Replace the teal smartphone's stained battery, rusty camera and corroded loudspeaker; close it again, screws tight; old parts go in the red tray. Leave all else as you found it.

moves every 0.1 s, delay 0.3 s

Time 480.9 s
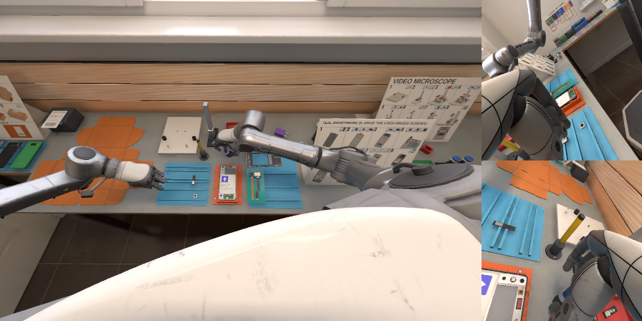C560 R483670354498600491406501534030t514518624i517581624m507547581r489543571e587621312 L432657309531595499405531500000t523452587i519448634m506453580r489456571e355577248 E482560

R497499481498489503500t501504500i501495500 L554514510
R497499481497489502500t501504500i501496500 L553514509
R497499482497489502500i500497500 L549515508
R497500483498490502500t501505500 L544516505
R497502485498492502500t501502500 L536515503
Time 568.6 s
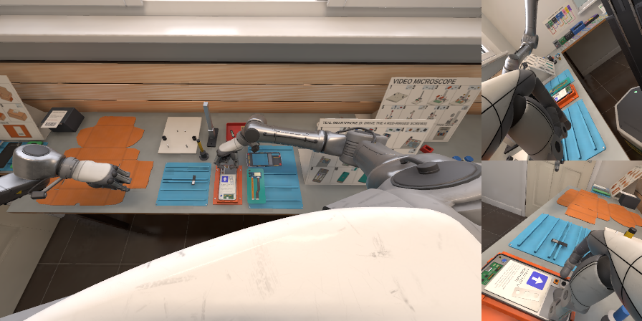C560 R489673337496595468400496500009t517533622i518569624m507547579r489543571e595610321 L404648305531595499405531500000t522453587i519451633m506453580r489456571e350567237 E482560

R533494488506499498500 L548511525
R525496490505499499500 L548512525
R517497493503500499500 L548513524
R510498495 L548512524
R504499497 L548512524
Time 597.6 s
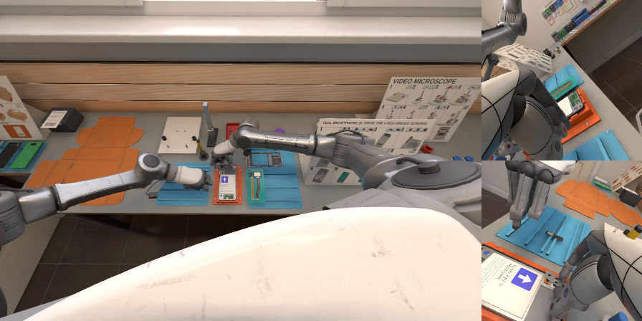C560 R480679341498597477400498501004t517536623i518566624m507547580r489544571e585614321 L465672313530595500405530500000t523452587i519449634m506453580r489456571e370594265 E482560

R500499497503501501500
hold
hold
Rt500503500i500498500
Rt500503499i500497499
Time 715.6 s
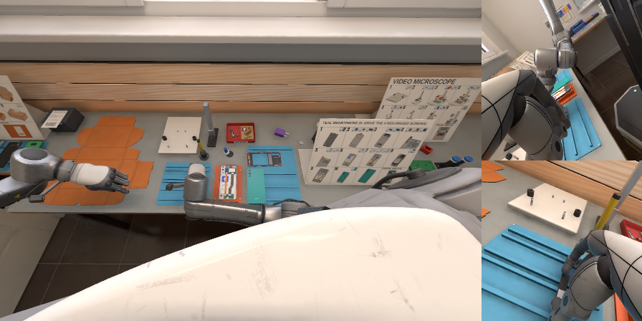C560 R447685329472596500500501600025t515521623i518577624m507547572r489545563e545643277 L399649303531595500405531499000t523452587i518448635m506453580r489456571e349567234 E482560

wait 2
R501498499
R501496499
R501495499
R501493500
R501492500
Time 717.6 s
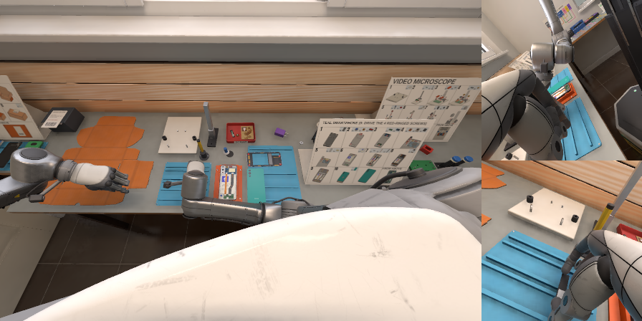C560 R446680329472596500500501600025t515521623i518577624m507548568r489546561e545642279 L399649303531595500405531499000t523452587i518448635m506453580r489456571e349567234 E482560

R508489497500493500500
R512490495500488500500
R517490492500483500500
R521491490500478501500e540495519
R525494488500473501500e549490526
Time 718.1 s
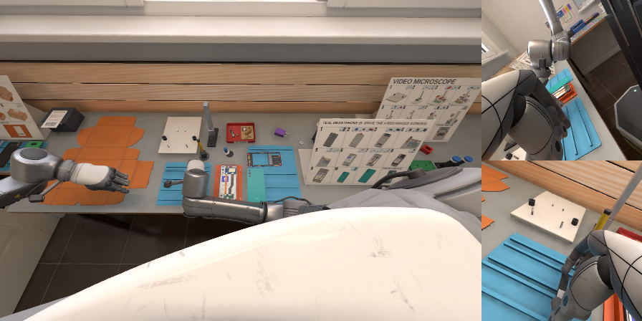C560 R449676328473596498493501600025t515521623i518577624m507548568r489546561e550642280 L399649303531595500405531499000t523452587i518448635m506453580r489456571e350567234 E482560

R529496487500470500500e553484530
R530497486499468500500e553479534
R531497485499467500500e551473537
R531498484499467501500e548467540
R531498484499467501500e543461542
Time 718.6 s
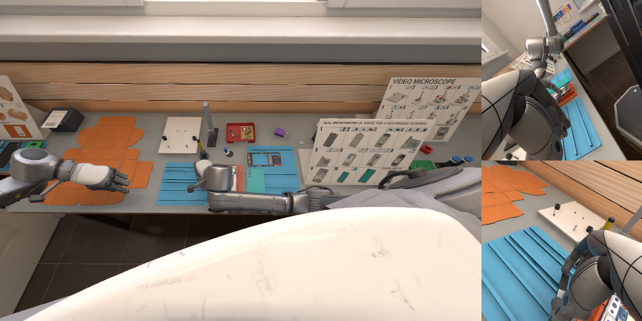C560 R460673322476596487451500587025t515521623i518577624m507548568r489546561e574637293 L399649303531595500405531499000t523452587i518448635m506453580r489456571e349567234 E482560

R531498484499467500500e536456543
R530499484498468500500 L501499499
R528501485498471500500
R524503487499475500500
R519505490499480500500
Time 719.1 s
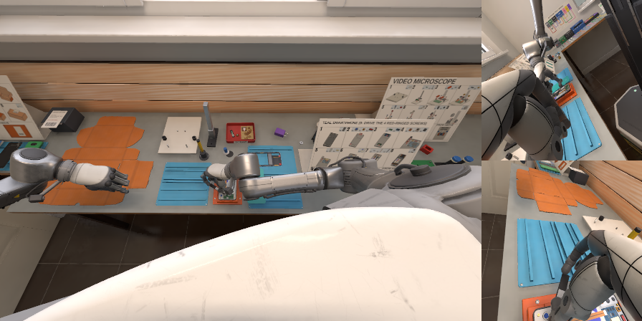C560 R476672313488596476410500545025t515521623i518577624m507548568r489546561e594618312 L399649303531595500405531499000t523452587i518448635m506453580r489456571e349567233 E482560

R515506492498485500500
R510506494499490500500
R505506497499494500500
R503505499
R502504499
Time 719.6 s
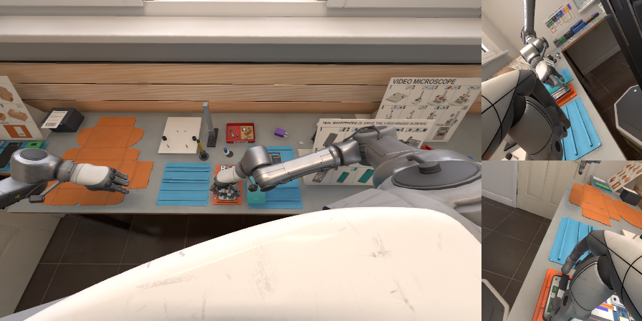C560 R486674307497596473401500511025t515521623i518577624m507548568r489546561e598605323 L399649303531595500405531499000t523452587i518448635m506453580r489456571e349567233 E482560

R501502499
hold
hold
hold
R501500499
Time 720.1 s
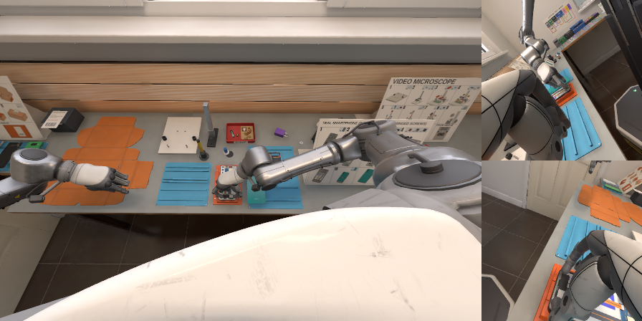C560 R487677307499596472400500505025t515521623i518577624m507548568r489546561e597604324 L399649303531595500405531499000t523452587i518448635m506453580r489456571e349567233 E482560

R501501499
R501503499501500500500
R502504499
R502504499501500501500
R501504499
Rt503510498m500501499r500501499
R501501500t503510498
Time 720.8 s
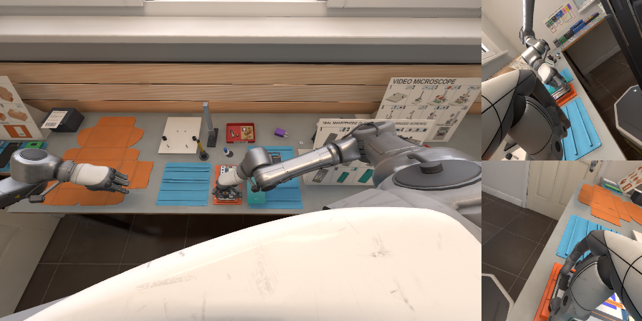C560 R487678306499596473400500505025t515521623i518577624m507548568r489546561e597605324 L399649303531595500405531499000t523452587i518448635m506453580r489456571e349567233 E482560

Rt503510498
R501500499t503510498
Rt503510498
Rt503510498
Rt503511498
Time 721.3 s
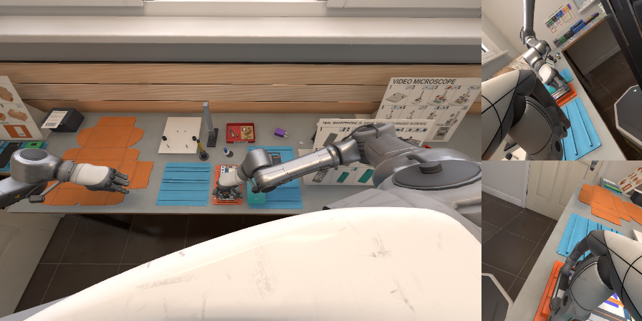C560 R487680306498596473400499505025t515521623i518577624m507549567r489547560e597605323 L399649303531595500405531499000t523452587i518448635m506453580r489456571e349567233 E482560

Rt503511498
R500500500t504510498
R500501500t504510498i501489496
R501501500t504510498
Rt504511498
R501500499t504511498
Rt504511498
Rt504510498
Rt503508498i501492497
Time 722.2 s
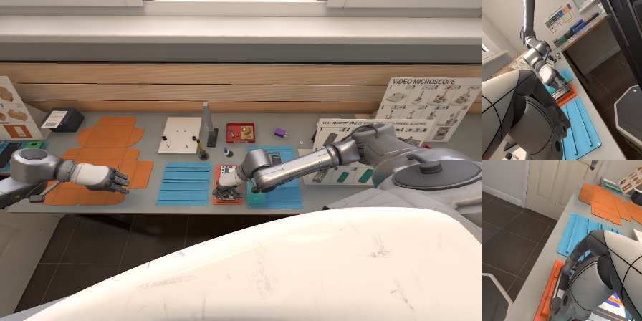C560 R487680307498596473400499505026t515521623i518577624m507549567r489547560e597606323 L399649303531595500405531499000t523452587i518448635m506453580r489456571e349567233 E482560

Rt501503499i500497499
Rt500499500i500501500
hold
Rt500498500i500501500
Ri500502500m500500501r500500501
Rt499497501i499503500
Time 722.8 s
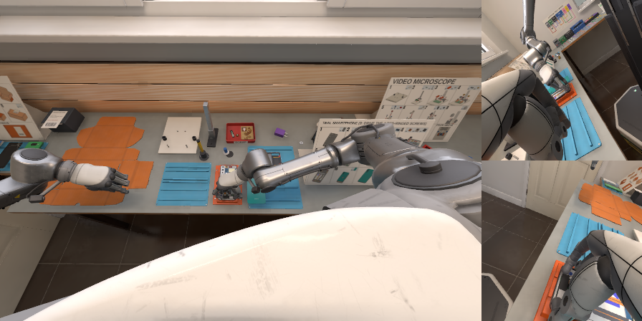C560 R487680307498596473400500505026t515521622i517577624m507549567r489547560e597606323 L399649303531595500405531499000t523452587i518448635m506453580r489456571e349567233 E482560

Rt499497501
Rt499497501i500502500
Rt499497501
Rt499496501
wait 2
R502499499
R502497499
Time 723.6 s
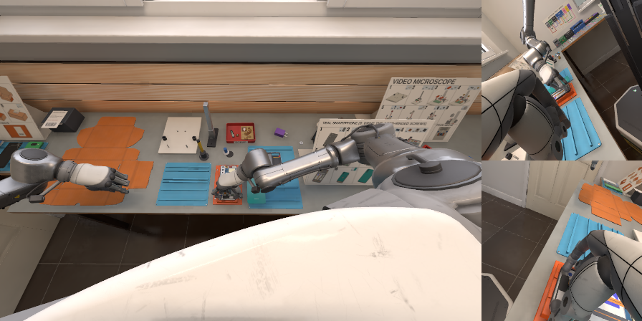C560 R487680307498596473400500505031t514518623i517581624m507549568r489547561e597606323 L399649303531595500405531499000t523452587i518448635m506453580r489456571e349567233 E482560

R502493500
R501489500 L502499499
R503485502500501500500t501503499i500501500m500499505r500498504 L505500499
R505482505501503499500t501504499m500500506r500497507 L510501500
R511480513503507499500m500500506r500497507 L521503501
R516481520505510498500t500502499i499500500m500500506r500499506 L531506501
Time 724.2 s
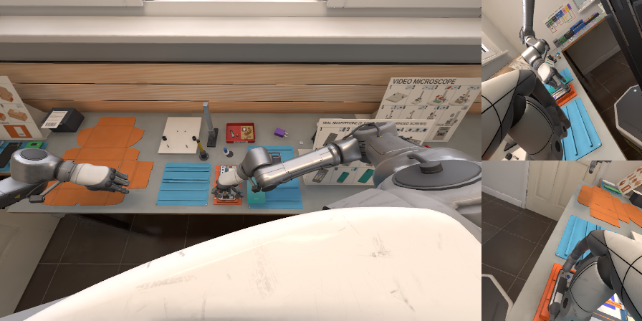C560 R488676307498596473400500506033t514516624i517581624m507549569r489546562e598604324 L399649303531595500405531499000t523452587i518448635m506453580r489456571e349568233 E482560

R523483528508514498500m500499505 L543508502
R527484534509517497500m500499504r500500502 L550509503
R529485536510519497500r500500501 L554510503
R528485537510520496500r500500501 L554511502
R525487533509518497500 L554511502
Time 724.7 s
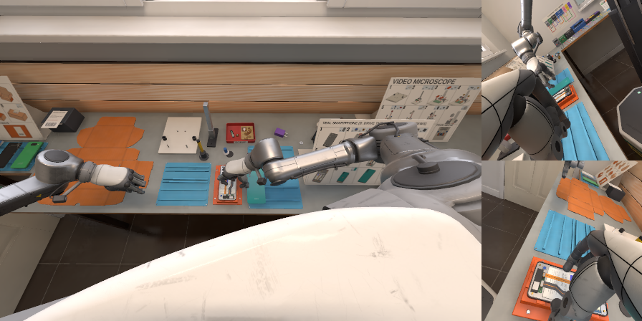C560 R496666319497599483404502526029t515519622i516582624m507548579r489544570e609600319 L417653304530595500405530500000t523452587i518448635m506453580r489456571e351573238 E482560

R521489528508515497500 L554511503
R515492520506511498500e506497496 L555511502
R509495512504507499500 L554511503
R505497506502503499500 L554511503
L554511502
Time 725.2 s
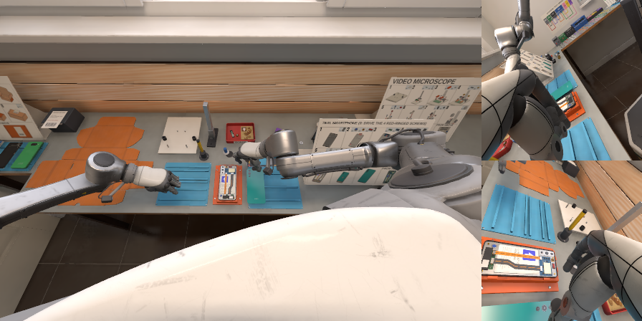C560 R508660336499600498415500553029t515519622i516582624m507547580r489544571e617599312 L445660306530595500405530499000t523452587i518448635m506453580r489456571e357583250 E482560

L553511502
L550512502
L544513501
L538514500
L529515499
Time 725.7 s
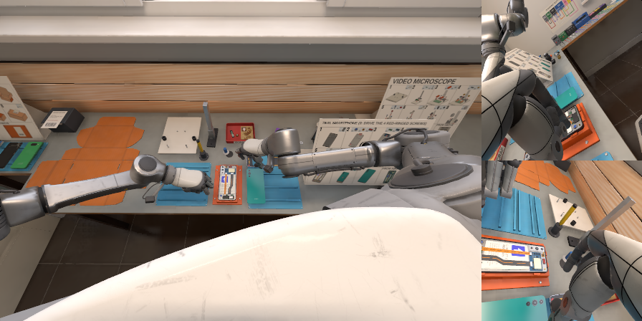C560 R509660338500600499417500555029t515519622i516582624m507547580r489544571e617598312 L472666308530595500405530500000t523452587i518448635m506453580r489456571e369592266 E482560

L520516499
L511514499
L505511499
L502507499
L500504499
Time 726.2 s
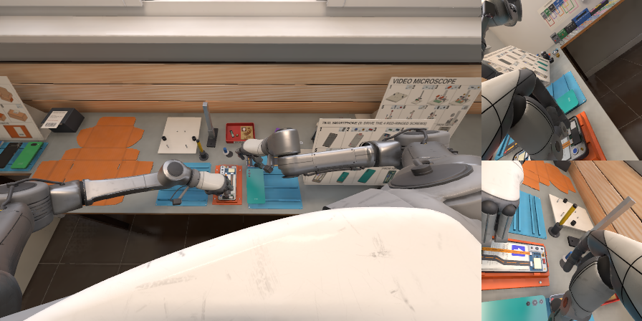C560 R509660338500600499417500555029t515519622i516582624m507547580r489544571e617598312 L486675308530595500405530500000t523452587i518448635m506453580r489456571e379600273 E482560

hold
hold
L500500499500501500500
hold
hold
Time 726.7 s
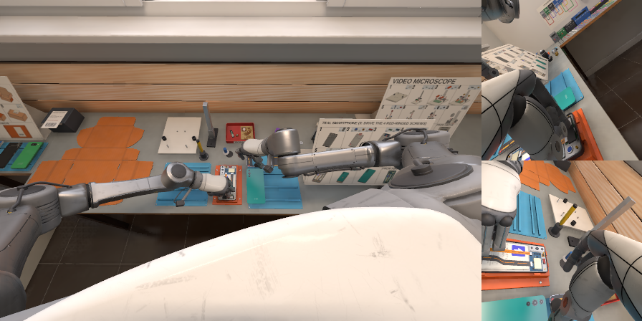C560 R509660338500600499417500555029t515519622i516582624m507547580r489544571e617598312 L487677308531595500405531499000t523452587i518448635m506453580r489456571e381601272 E482560

hold
hold
R499499499 L499499499
R498499498 L498499499
hold
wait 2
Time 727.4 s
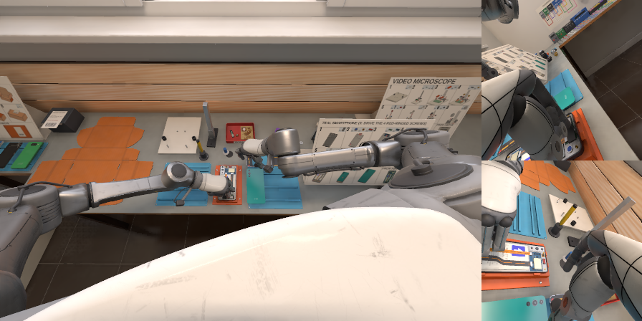C560 R509660338500600499417500555029t515519622i516582624m507547580r489544571e617598312 L486677308530595500405530500000t523452587i518448635m506453580r489456571e381601272 E482560

L500501499
L500504499
L500506499
L499507499i500501500
L499508499
L500507499i500501500
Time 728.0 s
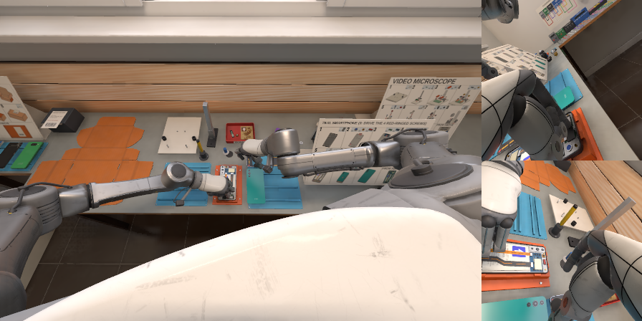C560 R508660338500600499417500555029t515519622i516582624m507547580r489544571e617599312 L486678308531595500405531500000t523452587i519448634m506453580r489456571e381602272 E482560

L500507499
L499508499
hold
hold
hold
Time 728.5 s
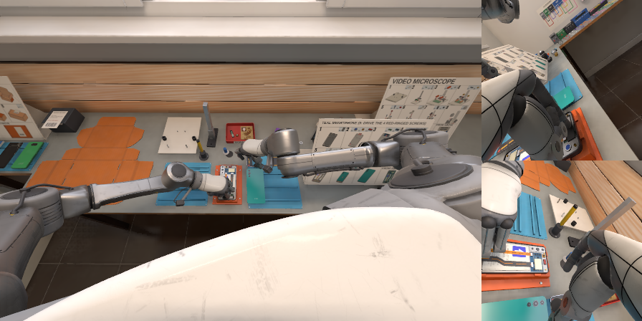C560 R508660338500600499417500555029t515519622i516582624m507547580r489544571e616599312 L486678309531595499405531500000t523452587i519448634m506453580r489456571e381603272 E482560

Rt500500501i500501501m500500501
Rt499495506i501508507m499501513
Rt496485511i503519511m498509534
Rt495475510i506525509m499540550
Rt496478504i506517504m501556540
Ri506507501m502551519
Rt499494499i504504500m502530503
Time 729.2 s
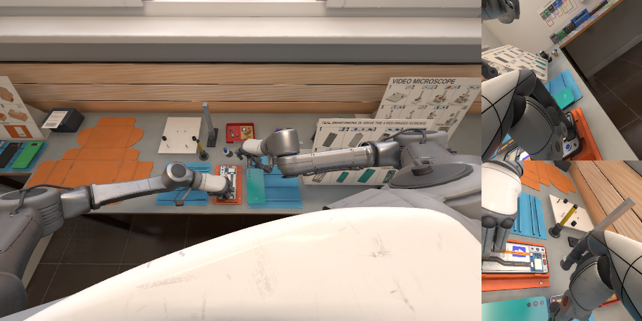C560 R508660338500600499417500555049t512509632i518597634m506551606r489544571e616599312 L486678309532595499405532500000t523452587i518448635m506453580r489456571e381603272 E482560

hold
R500500500
R498500502t501506501i500497501m500495500 L500507499
R495501505t502510501i500493501m500491500 L500506499
R489503511t502512501i500490501m500489500 L497503499
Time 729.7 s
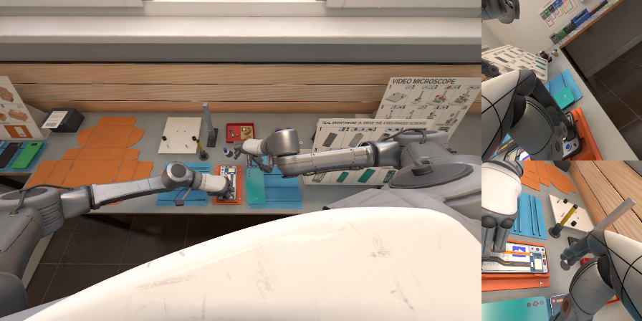C560 R508660338500600500417500555104t509490633i526612635m507612636r489544571e616599312 L486678309532595499405532500000t523452587i518448635m506453580r489456571e381603272 E482560

R482506518t502511500i500489500m500489500 L492500500
R475508526t502510500i500490500m500489500 L486496503
R470510532t502510500i500490500m500489500 L479493505i501503499
R467510535501501500500t502510500i500490500m500490500 L473491505i500501500
R466510536t502510500i500490500m500490500 L470492506501499500500
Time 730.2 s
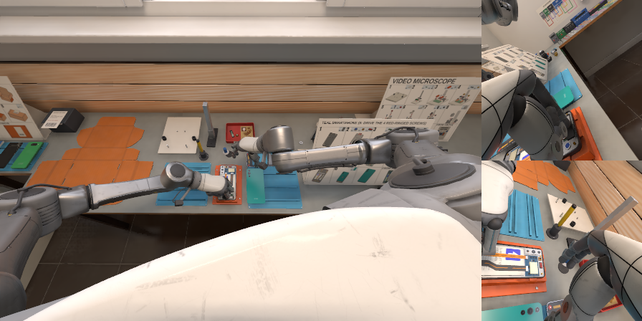C560 R504661342500600499417500555081t511503634i525601636m507600636r489544571e612600315 L485678308531595499405531500000t523452587i518446635m506453580r489456571e380602271 E482560

R468510534t502510500i500490500m500489500 L470493506
R472509529t501508500i500490499m500494499 L473495505i500499500
R479506522t500502500i500495499m500495499e474501513 L480496504
R487504515t500502500i500496500e483499509 L487497503
R493502508t500506499i500496500m500496500r500500499 L493498501500500501500i500498501
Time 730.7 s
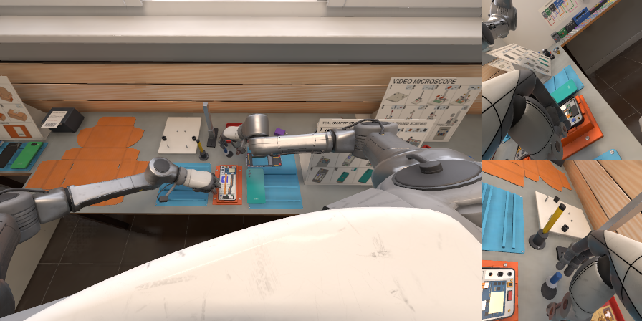C560 R486668362500600499417501556045t514520634i525583636m507581636r489544571e591605327 L470674312531595501405531500000t523452587i519450634m506453580r489456571e372597264 E482560

Rt500499500i500500501m500500501r500499500
Rt500503500i500498500m500499500r500499500
Rt500499500i500501500m500501500r500500501
hold
Rt500499500
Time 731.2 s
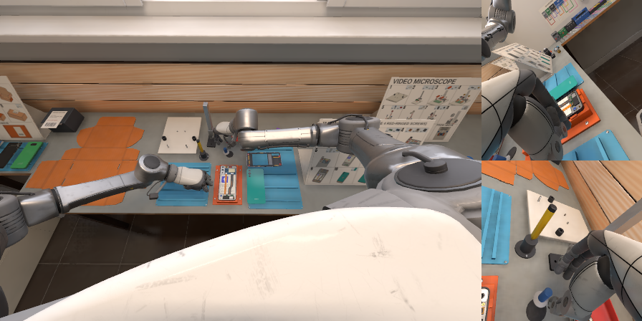C560 R481670368500600500417500556037t514524634i525577636m507577635r489543571e586604329 L465673313530595501405530500000t523452587i519449634m506453580r489456571e370596263 E482560

hold
R501500499 L501500500
hold
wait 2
R501501499
R501504499
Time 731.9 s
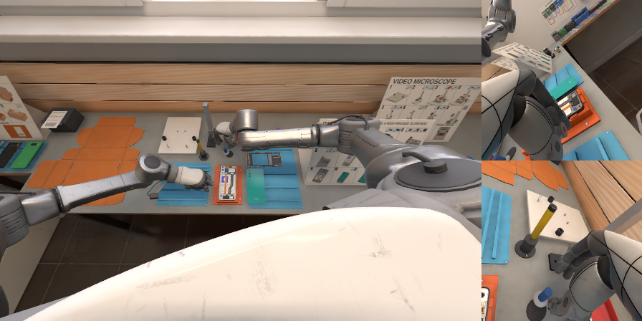C560 R481670368500600500417500556037t514524634i525578636m507578635r489543572e586605329 L465673313530595501405530500000t523452587i519449634m506453580r489456571e371596264 E482560

R501508499
R501512499
R500515498
R500515498501500500500
R501513499
R501510499
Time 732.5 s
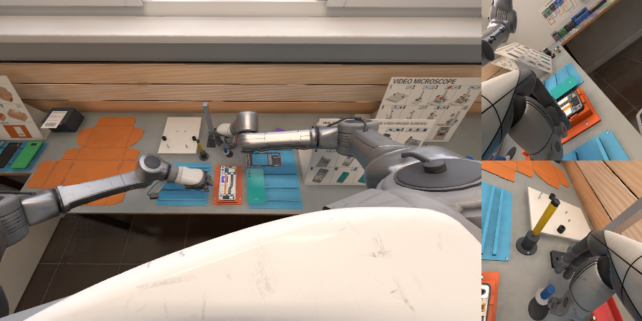C560 R481674368500600500417500556037t514524634i525578636m507578635r489543572e585607327 L466673313530595501405530500000t523452587i519449634m506453580r489456571e371596264 E482560

R500507499
R500504499
hold
hold
hold
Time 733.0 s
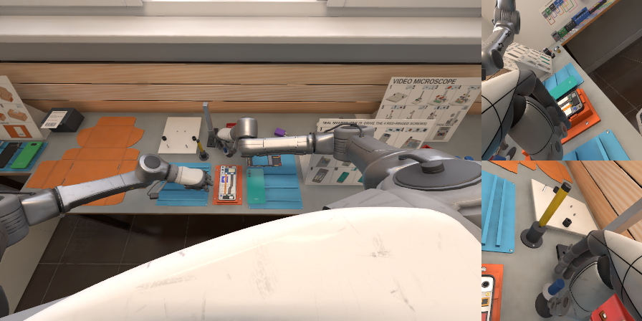C560 R481680367500600500417500556037t514524634i525578636m507578635r489543572e584610326 L465673313530595501405530500000t523452587i519449634m506453580r489456571e371596264 E482560

Rt500503500i500496500m500497500
Rt501504500i500495500m500495500
Ri500495500
Rt501503500i500494500m500495500
Rt500503500i500494500m500495500
Rt500503500i500494500m500495500
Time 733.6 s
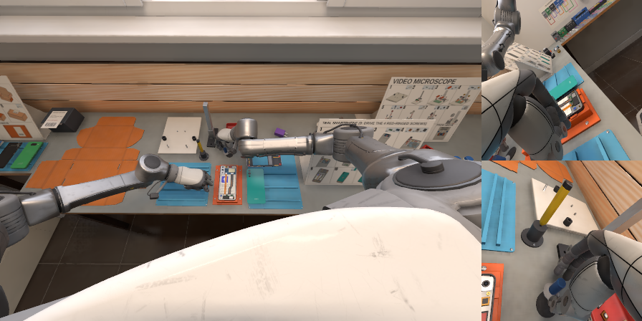C560 R481680367500600501417500556029t515528634i525573636m507574635r489543572e584610325 L466673313530595501405530500000t523452587i519449634m506453580r489456571e371596264 E482560

Rt500503500i500494500m500495500
Rt501503500i500494500m500495500
Rt501503500i500494500m500495500
Rt501504500m500495500
Rm500496500
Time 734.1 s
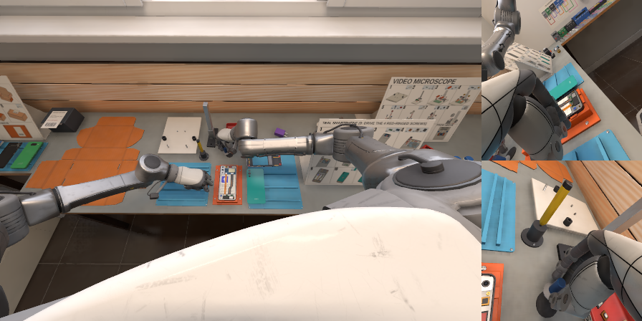C560 R481680368500600501417500556017t515532634i526564636m507566635r489543572e584610325 L466673313530595501405530500000t523452587i519449634m506453580r489456571e371596264 E482560

Rt501504500
Rt500504499i499496499m500498499r500500499
Rt501515495i498490496m500493496r500500497
Rt502524491i497486494m499489494
Rt502523492r500500497
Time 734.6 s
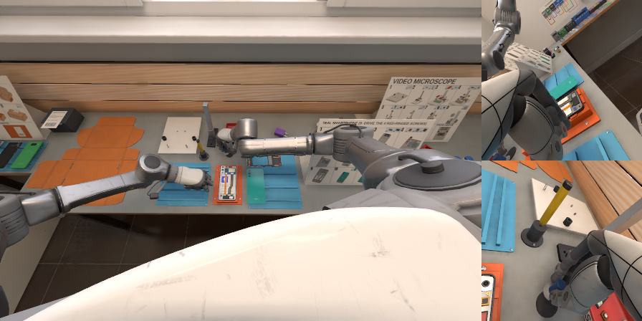C560 R481680368500600501417500556010t516535634i526560636m507561636r489543572e584610325 L466673313530595501405530500000t523452587i519449634m506453580r489456571e371596264 E482560

Rt501517494i498491496m499493496r500500497
Rt501516495m500493497r500500497
Rt501516494r500500497
Rt500515494r500501497
Rt500515494r500501497
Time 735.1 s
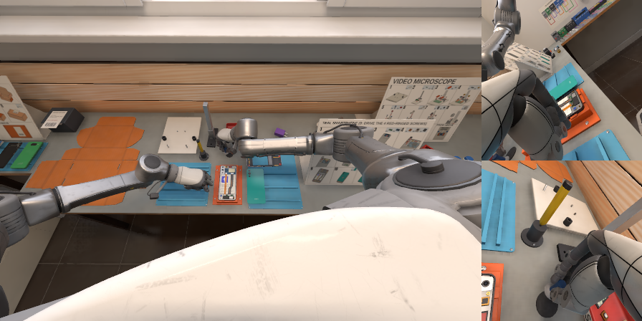C560 R481680368500600501417500556005t516538633i525558635m506559634r489543567e584610325 L466673313530595501405530500000t523452587i519449634m506453580r489456571e371596264 E482560

Rt500515495r500501497
R500499499t500515495r500501497
Rr499498503
Ri498492497m499494497r499498503
hold
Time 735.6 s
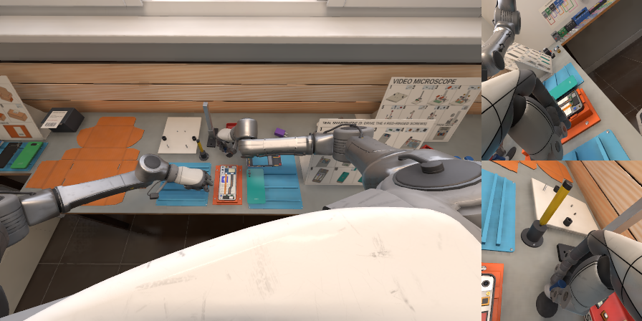C560 R481680367500600501417500556004t517538633i525558635m507559634r489545562e584610325 L466673313530595501405530500000t523452587i519449634m506453580r489456571e371596264 E482560

Rr500498502
hold
Rr501498502
hold
hold
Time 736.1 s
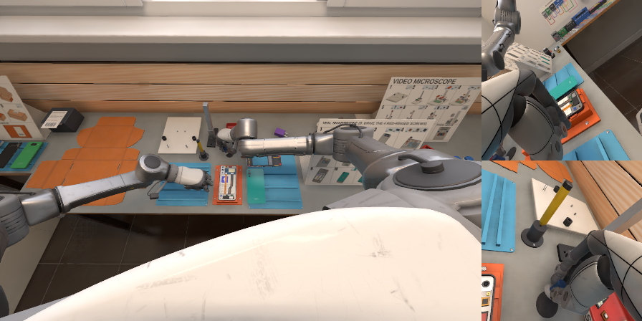C560 R481680367500600501417500556004t517538633i525558635m506559634r489541566e584610325 L466673313530595501405530500000t523452587i519449634m506453580r489456571e371596264 E482560

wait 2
R500497499
R500493499
R501488499
R502483499
R508481498500503500500
R516481496500507500500
R528484493500513501500
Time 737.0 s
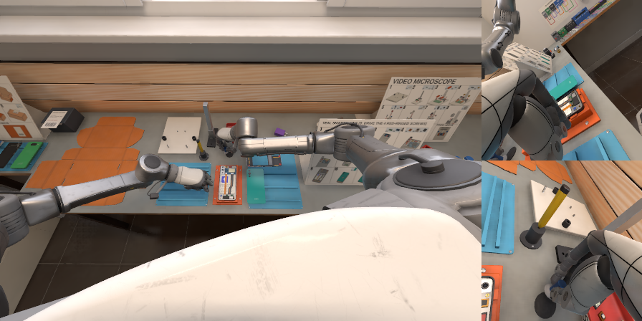C560 R482677367500600501417500556004t517538633i525558635m506559634r489540567e585608326 L466673313530595501405530500000t523452587i519449634m506453580r489456571e371596264 E482560

R537487491500518501500e529504480
R546491489500522501500
R551493489501524501500
R554495488501525501500
R555495487500525500500
